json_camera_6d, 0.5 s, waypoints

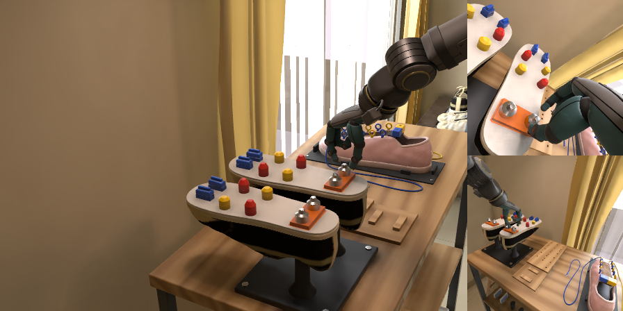R 195 8 954, 5 91 42, -65 -29 70, 15, tips 13 21 104, 12 60 105, 6 37 62. Base. Camera 612, -6 -91 -42
{"arm": {"position": [0.195, 0.008, 0.954], "rotation": [-0.758, 0.305, -0.577, -0.651, -0.287, 0.703], "gripper": 0.015, "thumb": [0.013, 0.021, 0.104], "index": [0.012, 0.060, 0.105], "middle": [0.006, 0.037, 0.062]}, "base": [0.000, 0.000, 0.000]}

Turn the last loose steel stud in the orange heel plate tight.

{"arm": {"position": [0.198, 0.007, 0.954], "rotation": [-0.245, 0.425, -0.871, -0.967, -0.048, 0.249], "gripper": 0.016, "thumb": [0.013, 0.019, 0.104], "index": [0.012, 0.060, 0.105], "middle": [0.005, 0.037, 0.062]}, "base": [0.000, 0.000, 0.000]}
